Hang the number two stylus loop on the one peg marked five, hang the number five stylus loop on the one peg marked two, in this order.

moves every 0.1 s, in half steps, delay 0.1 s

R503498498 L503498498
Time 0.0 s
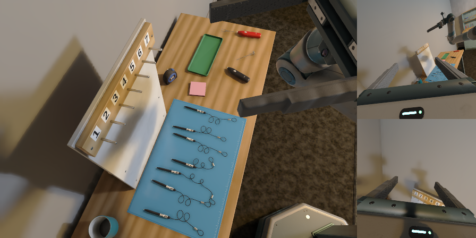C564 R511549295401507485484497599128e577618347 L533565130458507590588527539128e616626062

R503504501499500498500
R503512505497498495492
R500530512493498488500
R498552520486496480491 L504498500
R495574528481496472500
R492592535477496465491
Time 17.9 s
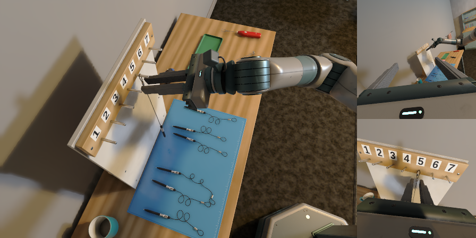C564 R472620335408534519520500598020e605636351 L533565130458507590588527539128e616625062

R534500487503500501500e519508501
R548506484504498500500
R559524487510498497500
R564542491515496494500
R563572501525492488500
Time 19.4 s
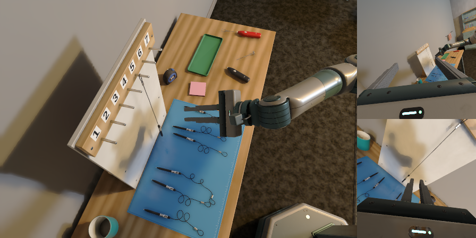C564 R500662332420553527497451587020e629638352 L533565130458507590588527539128e616626062

R534580459526490457500e427450521
R532576452525490455500
R533572444522490455500
R536566438520488454500
R538562434520488454500
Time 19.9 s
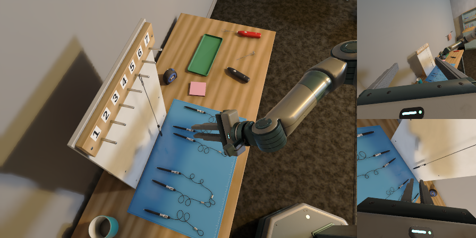C564 R506679324435568534475439575020e615629356 L533565130458507590588527539128e616626062

R542554432516490456500
R543546438515492459500
R545542437511492459500e426536464
R544544433510490457500e442572451
R544548424508488454500e442590439
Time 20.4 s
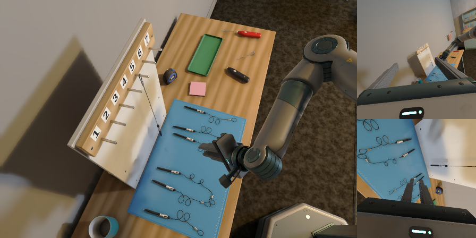C564 R514690312454580540453441565020e594623353 L533565130458507590588527539128e616625062

R537548421507488452500e426576432
R530550420507488452500e416560431
R521548424504488451500e411544429
R515550427503488450500e410534427
R510550430502488451500e411526426
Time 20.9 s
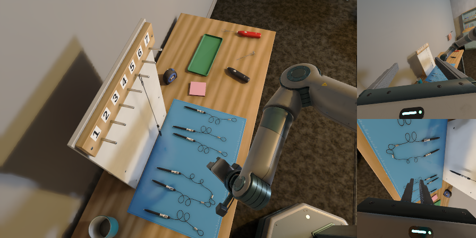C564 R521700297478588542431456557020e581637340 L533565130458507590588527539128e616626062

R505550433499488450500e412520424
R501552435497490451500e417514423
R498552437495490452500e419510424
R496548445496492456500e428506426
R495540455495492464500e440504435
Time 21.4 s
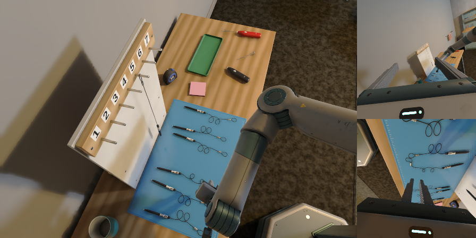C564 R522711284506590542416482551020e565641326 L533565130458507590588527539128e616625062

R495530468496496472500e455502450
R499520478496496481500e468500465
R500510488
hold
hold
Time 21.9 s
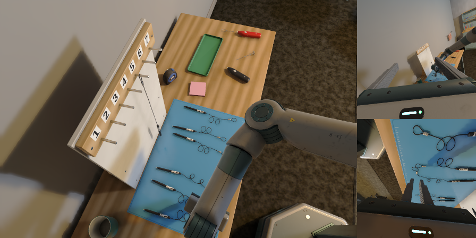C564 R521718277522588541412500548020e556642317 L533565129458507590588527539128e616625062

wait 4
R501500502
hold
hold
hold
R504504502
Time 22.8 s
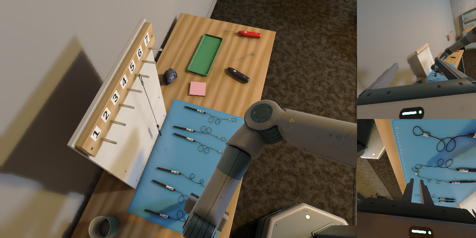C564 R521718277523588541412500548020e556642316 L533565129458507590588527539128e616625062

R506512503e494494497
R509524508e493490500
R510532510500502500500e495494499
R511536512
R509536508500502500500
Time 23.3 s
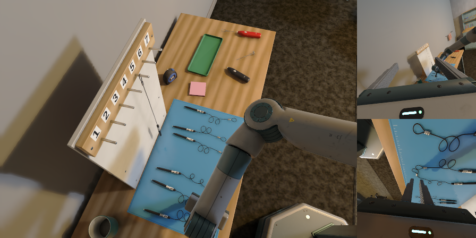C564 R522722278523588541413500549020e555640317 L533565129458507590588527539128e616625062

R507534508
R505530504
R504524502
R503516501
R503508501
